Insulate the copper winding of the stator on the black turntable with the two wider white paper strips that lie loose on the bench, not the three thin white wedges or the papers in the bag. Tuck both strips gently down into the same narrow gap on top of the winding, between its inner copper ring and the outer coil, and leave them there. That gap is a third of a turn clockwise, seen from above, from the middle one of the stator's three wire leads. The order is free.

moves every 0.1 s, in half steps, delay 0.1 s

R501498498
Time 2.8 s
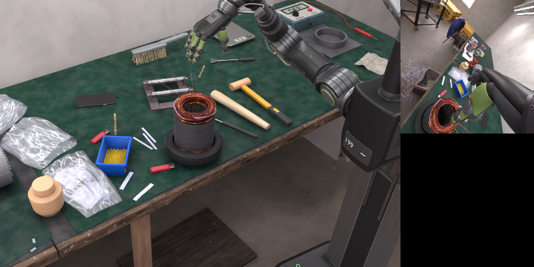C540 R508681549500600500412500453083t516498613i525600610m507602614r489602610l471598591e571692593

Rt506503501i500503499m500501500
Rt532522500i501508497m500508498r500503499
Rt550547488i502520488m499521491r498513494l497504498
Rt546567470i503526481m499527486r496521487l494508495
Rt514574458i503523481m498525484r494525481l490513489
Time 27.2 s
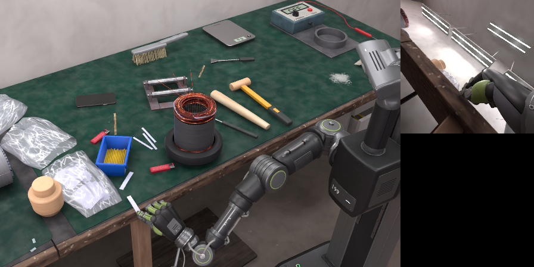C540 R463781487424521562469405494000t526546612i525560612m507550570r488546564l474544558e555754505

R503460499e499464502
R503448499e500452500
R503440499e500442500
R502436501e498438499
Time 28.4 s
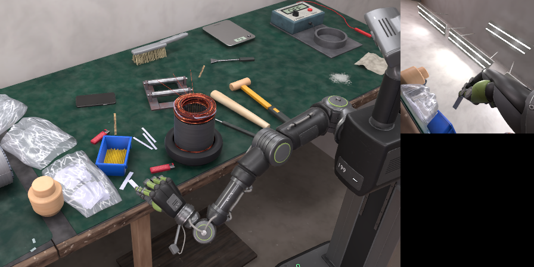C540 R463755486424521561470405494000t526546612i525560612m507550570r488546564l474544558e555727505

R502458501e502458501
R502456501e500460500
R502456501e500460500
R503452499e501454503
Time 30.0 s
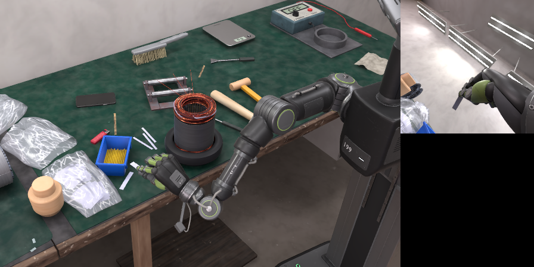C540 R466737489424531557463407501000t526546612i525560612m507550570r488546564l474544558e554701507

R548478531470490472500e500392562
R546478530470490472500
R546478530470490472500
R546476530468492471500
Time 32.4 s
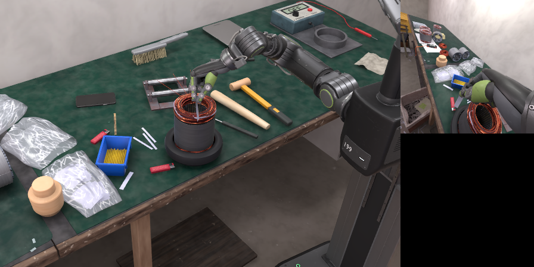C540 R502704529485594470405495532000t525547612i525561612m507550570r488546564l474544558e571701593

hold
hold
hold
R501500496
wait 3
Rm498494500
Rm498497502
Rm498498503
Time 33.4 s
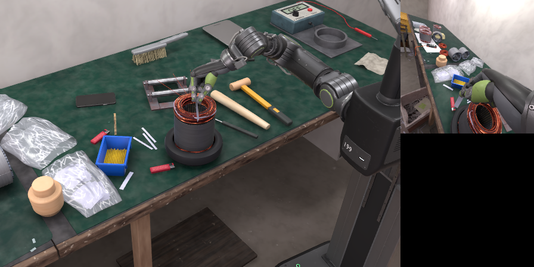C540 R502704529485594470405495532000t525547612i525561612m506547571r488546564l474544558e571700593

Rm499499505
hold
Rm500499504
Rm500499504
Rm500499504
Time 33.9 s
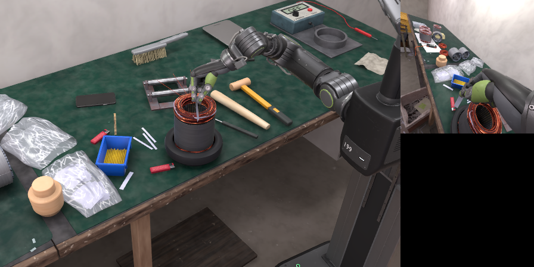C540 R502704529485594470406495532000t525547612i525561612m504545577r488546564l474544558e571700593

Rm500499504
Rm500499504
Rm500499504
Rm500500504
Rm500500505
R503500508498500499500m500500505
R512500526494502500500m501500504
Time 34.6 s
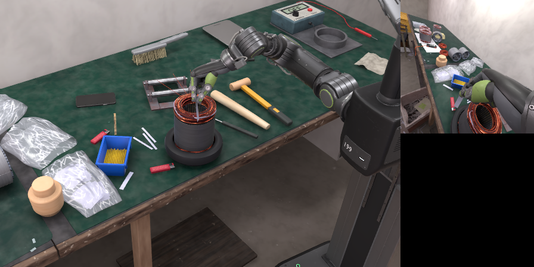C540 R502704529485594470406495532000t525547612i525561612m504544586r488546564l474544558e571700593

R517500545492504499500m501500504e518562513
R521502557490506498500m500501504e529562515
R523504562490506498500m500501504e534554513
R525502563489508500500m500501504e538552512
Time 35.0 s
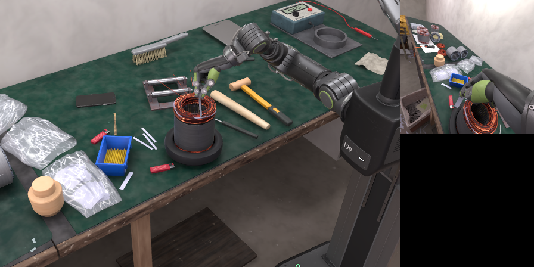C540 R504705536485593465406497535000t525547612i525561612m505544592r488546564l474544558e574710595

R523504562490508498500m500501504e542546514
R523504562490506498500m500501504e544536513
R520510559492506499500m500501504e545534511
R520518555494504500500m500501504e545536506
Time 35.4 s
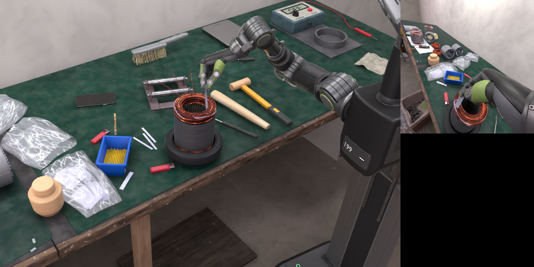C540 R509705549483590459408500539000t525547612i525561612m505545597r488546564l474544558e582719597

R516524542m500502504
R511526532m501502504
R506522517m501502504
R502512507m501502504
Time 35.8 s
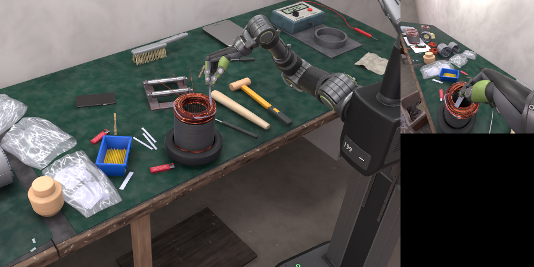C540 R512710558482588457409502541000t526547612i525561612m505547602r488546564l474544558e590726598

Rm500503504
Rm500503504
Rm500503504
Rm500504504
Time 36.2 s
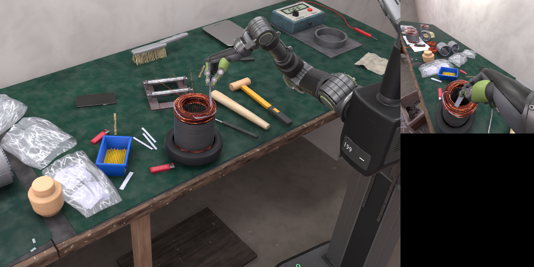C540 R512711559482588457409502541000t526547612i525561612m506550607r488546564l474544558e591727598

Rm500504504
Rm500505503
Rm500504503
hold
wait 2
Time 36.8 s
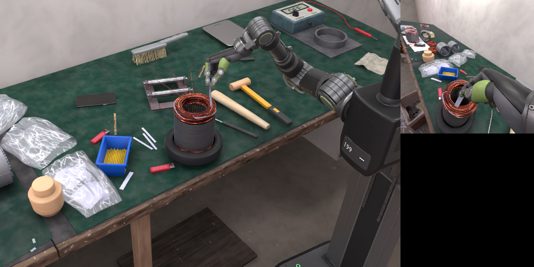C540 R512711559482589457409502541000t526547612i525561612m506557614r488546564l474544558e591727598

hold
hold
hold
Rm500496497
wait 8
R501504496502502501500
R501510496
R501514496502502501500
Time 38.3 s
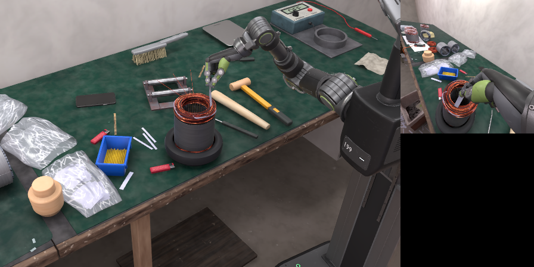C540 R512711559482589457409501541000t526547612i525561612m506554611r488546564l474544558e591727598

R501512496
R501508496
R501502498
hold
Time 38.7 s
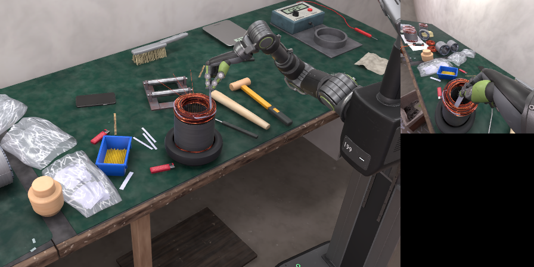C540 R512714559482589458409501542000t526547612i525561612m506554611r488546564l474544558e593729597

hold
Rt496496501i500502500
hold
Rt496496501
Ri499500500
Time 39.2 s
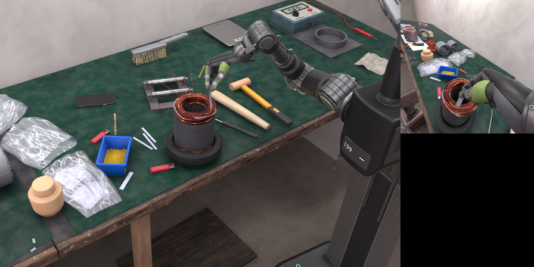C540 R512714559482589458409501542000t523545613i525562612m506554611r488546564l474544558e593728598

Ri500498500
Ri500498500
Ri500501500
hold
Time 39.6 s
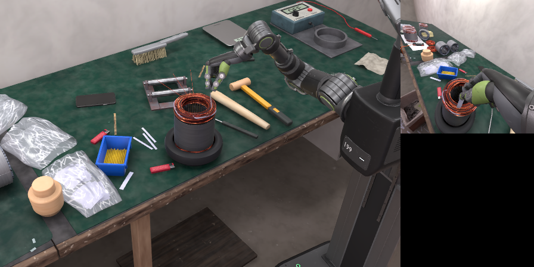C540 R512714559482589458409501542000t521543613i525561612m506554611r488546564l474544558e593728598

hold
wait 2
R501508498499492497500
R501518498496486494500
R502524501495480492500
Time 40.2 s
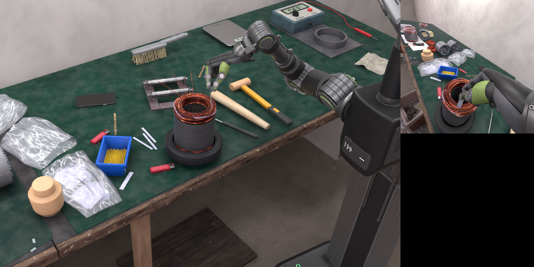C540 R512715559484589457408502539000t521543613i524560612m506554611r488546564l474544558e593729597

R502524501497480492500
R500524500496480494500
R501524498496480494500
R500524500495480492500
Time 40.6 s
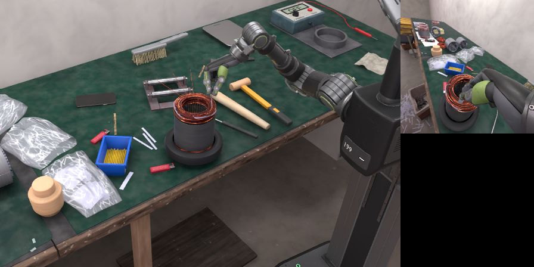C540 R513719559493588453404507528000t521543613i524560612m506554611r488546564l474544558e595730597

R502522501495480492500
R500522500497480492500
R501524498496480494500
R501524498496480494500
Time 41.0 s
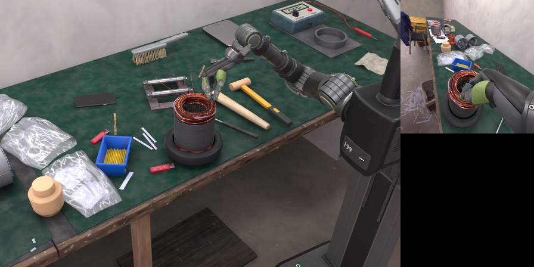C540 R513725559506586450402513512000t521543613i524560612m506554611r488546564l474544558e595731597

R502522501496480494500
R502514501498488495500
R501506498499494497500
Rm500500501
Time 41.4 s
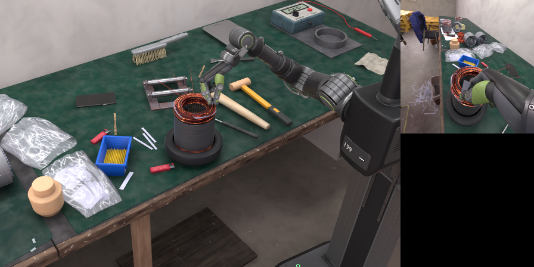C540 R513728560514585448401517501000t521543613i524560612m506554611r488546564l474544558e595731597

hold
Rm500501501
hold
Rt503512496i500496499
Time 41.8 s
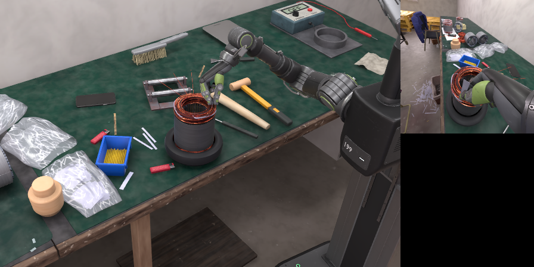C540 R513728560514584448401517501000t521543613i524561612m506554612r488546564l474544558e595731597

hold
Ri500496499
Rm500502500
hold
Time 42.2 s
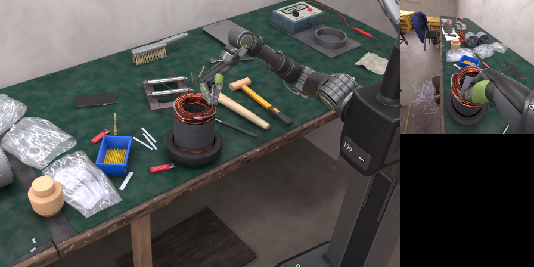C540 R513728560514585448401517501000t522546613i525560612m506554612r488546564l474544558e595731597

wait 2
Rm500501501
Rm500501502
hold
Rm500501502
hold
Rm500501501
R501502498498500499500m500502500
R499500502489498496500m500502499
R499498504478498492500m501504499
